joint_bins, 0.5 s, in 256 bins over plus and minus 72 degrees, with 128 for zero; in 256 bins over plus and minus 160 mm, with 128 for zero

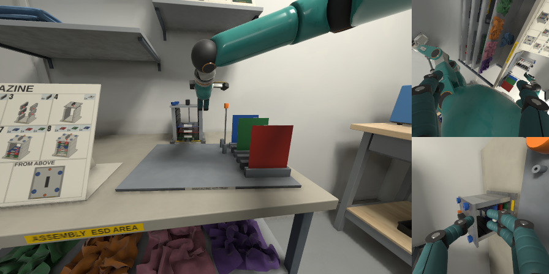R joints 95 83 -93 106 36 -75 -78, 592 -479 213, 65 -59 -49, -35 33 -87, 22, tips 0 -20 145, 12 19 146, -12 19 146. L joints -53 30 52 131 -61 87 -59, 94 363 85, 40 -71 -58, 61 -27 75, 126, tips 0 75 145, 12 -74 147, -12 -74 147. Torso joints 478. Base. Head -46 16. Camera 173 -67 229, 67 -69 -28, -72 -70 0

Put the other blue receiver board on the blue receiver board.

143 142 139 114 185 124 82 44 128 128 128 128 128 128 128 128 128 128 128 128 128 128 128 128 255 128 128 128 128 128 128 128 128 128 128 128 128 128 128 128
